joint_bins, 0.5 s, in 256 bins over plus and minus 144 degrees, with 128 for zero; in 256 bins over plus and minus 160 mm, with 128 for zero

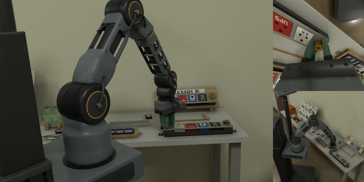R joints -8 33 112 0 34 -80, 481 59 51, 1 0 -100, -100 2 -1, 24. Torso joints 489. Base. Camera -324 -649 458, 65 72 -24, 73 -68 -6

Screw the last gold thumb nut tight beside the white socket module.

128 128 128 128 128 184 0 128 128 128 128
